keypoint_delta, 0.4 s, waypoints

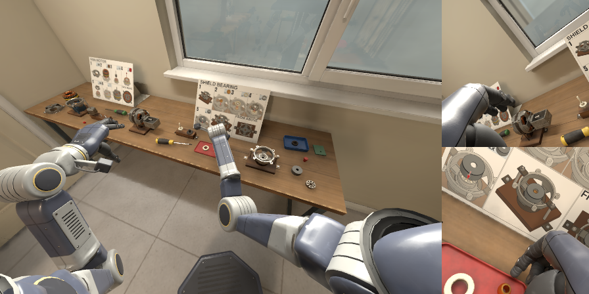R -24 600 562, -18 98 7, 35 0 94, 15, tips 15 26 125, 15 67 126, 7 44 74, -10 40 66, -22 39 59. L -342 355 341, -3 84 54, 4 55 -84, 96, tips 15 12 123, 21 -106 124, 4 -106 125, -13 -107 122, -28 -104 102. Base. Camera 640, 0 74 67, 100 0 0

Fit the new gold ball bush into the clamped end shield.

R500518500499499505496499496t500501499i500500500m500500500r500500500l501500499 L500500500 B500500500
